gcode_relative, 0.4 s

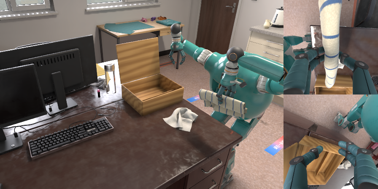R 225 -363 218, 0 21 -98, -47 86 18, 39, tips 0 -29 145, 12 28 146, -12 28 147. L 413 188 248, 1 0 -100, 100 0 1, 23, tips 0 22 145, 12 -19 147, -12 -16 147. Base. Camera 1255 715 810, -48 -72 -51, -83 55 1

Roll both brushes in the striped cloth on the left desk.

T1 G91 G1 X0.0 Y0.0 Z0.0 A0.0 B0.0 C0.0 S39.3
T2 G91 G1 X0.0 Y0.0 Z0.0 A0.0 B0.0 C0.0 S7.8
